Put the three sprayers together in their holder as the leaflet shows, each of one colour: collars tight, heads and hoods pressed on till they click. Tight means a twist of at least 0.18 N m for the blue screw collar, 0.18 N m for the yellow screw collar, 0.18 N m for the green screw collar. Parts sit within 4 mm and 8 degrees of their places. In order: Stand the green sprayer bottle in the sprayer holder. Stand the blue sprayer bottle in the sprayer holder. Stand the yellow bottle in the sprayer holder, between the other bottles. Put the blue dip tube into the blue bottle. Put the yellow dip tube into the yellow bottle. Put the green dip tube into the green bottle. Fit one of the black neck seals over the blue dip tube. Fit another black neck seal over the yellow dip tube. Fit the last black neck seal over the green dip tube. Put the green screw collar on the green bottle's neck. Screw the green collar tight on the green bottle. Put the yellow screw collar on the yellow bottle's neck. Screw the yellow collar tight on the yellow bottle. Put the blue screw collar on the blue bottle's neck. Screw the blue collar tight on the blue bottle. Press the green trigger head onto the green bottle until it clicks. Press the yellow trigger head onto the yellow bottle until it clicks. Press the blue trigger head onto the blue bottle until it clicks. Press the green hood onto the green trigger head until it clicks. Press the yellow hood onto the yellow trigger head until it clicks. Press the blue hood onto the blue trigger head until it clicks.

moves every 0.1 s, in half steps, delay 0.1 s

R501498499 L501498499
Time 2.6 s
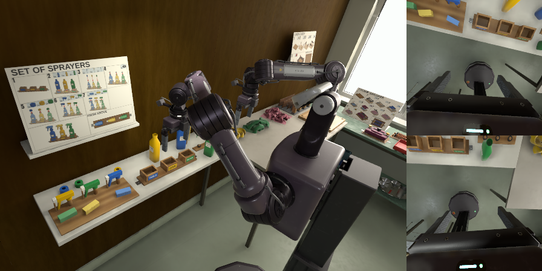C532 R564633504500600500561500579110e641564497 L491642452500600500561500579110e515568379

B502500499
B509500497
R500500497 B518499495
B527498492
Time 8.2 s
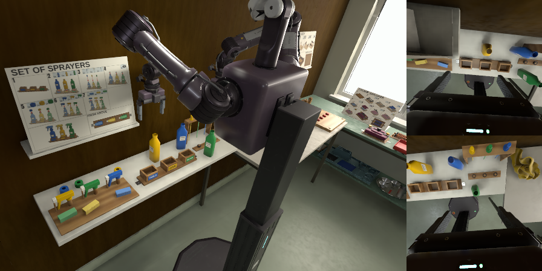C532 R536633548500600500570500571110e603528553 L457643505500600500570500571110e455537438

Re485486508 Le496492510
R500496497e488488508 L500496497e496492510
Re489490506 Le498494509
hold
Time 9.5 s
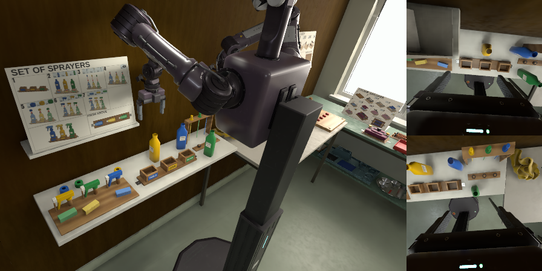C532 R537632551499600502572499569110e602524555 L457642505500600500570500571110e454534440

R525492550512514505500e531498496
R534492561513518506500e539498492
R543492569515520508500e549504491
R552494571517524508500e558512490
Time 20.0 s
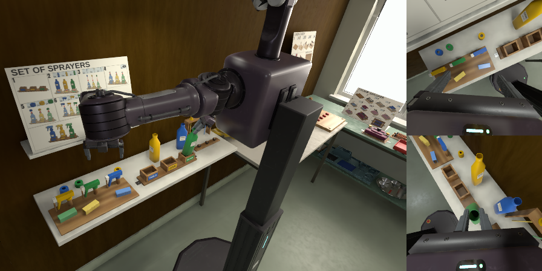C532 R510672529445583491473493596022e619597558 L423662446493597525596500526110e458568365

R501502501498500490500
R483502504498500482500
R472504504497500476500
R472506504497500476500
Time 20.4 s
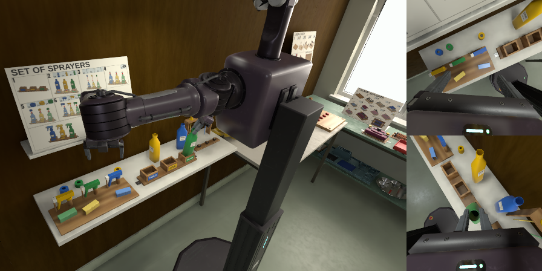C532 R507673530455588489472497596022e610600560 L423662446493597525596500526110e458568366

R482506502
R493508499
R501506499
hold
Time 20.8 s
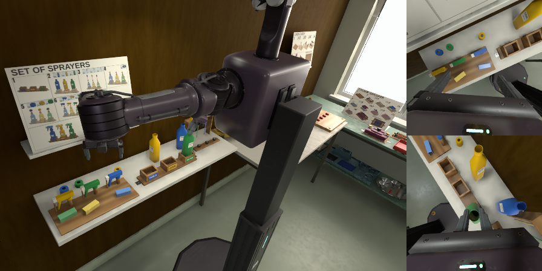C532 R504675530460591489472499596022e603602560 L423662446493596525596500526110e458568365

hold
hold
hold
hold
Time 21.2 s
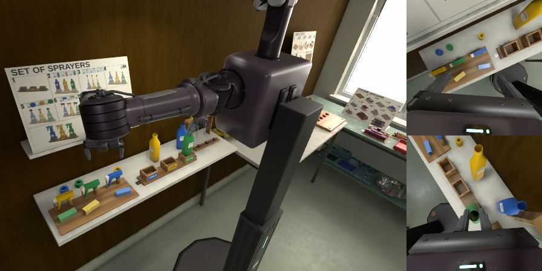C532 R504675530460591489472500596022e603602560 L423662446493597525596500526110e458568365

R503508500
R503518500
R503522500
R503522500
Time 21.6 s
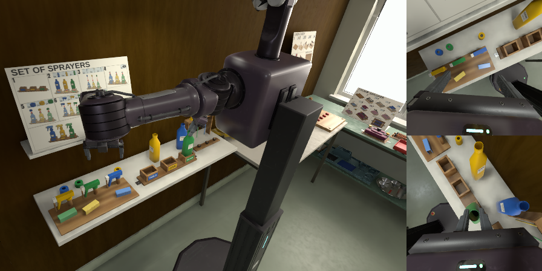C532 R504678530460591489472500596022e603603559 L423662446493597525596500526110e458568365

R503516500
R503510500500500500524
R503504500
hold
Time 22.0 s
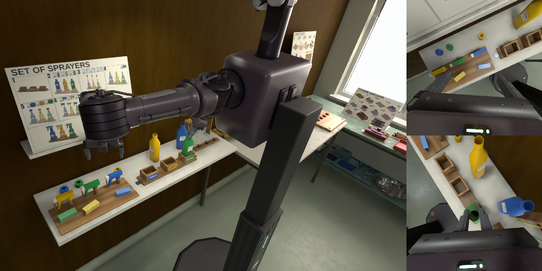C532 R504681530460591489472500596022e603604559 L423662446493597525596500526110e458568365

R503500500
hold
hold
R503496500
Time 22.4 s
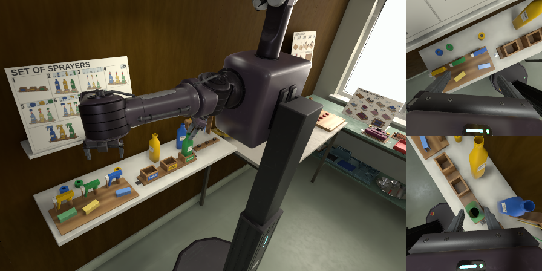C532 R504681530460591489472500596046e603604559 L423662446493597525596500526110e458568365

R504486501
R506470503500502500500e500484508
R513446512500508500500e508474512
R520432523500516500500e518470513
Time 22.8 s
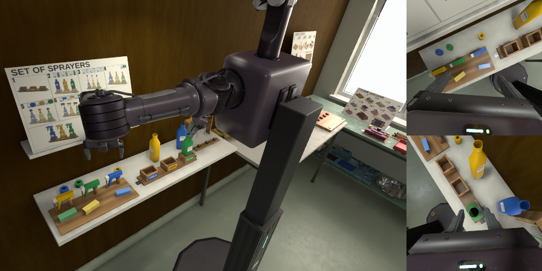C532 R505674531460591490474499597046e604601560 L423662446493596525596500526110e458568365

R513440545500526500500
R500460565499536499506
R484492580499540499500
R467518587500538500500
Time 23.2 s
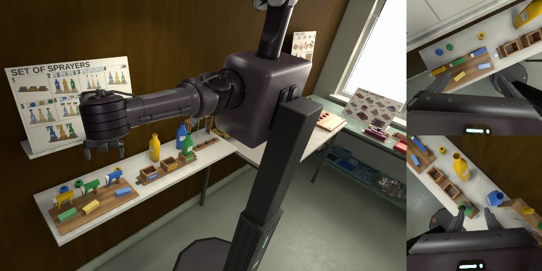C532 R503667547459591501503500600047e605597562 L423662446493596525596500526110e458568365

R460536580500530500500
R459542566500520500500
R469536543501510499500
R483522522
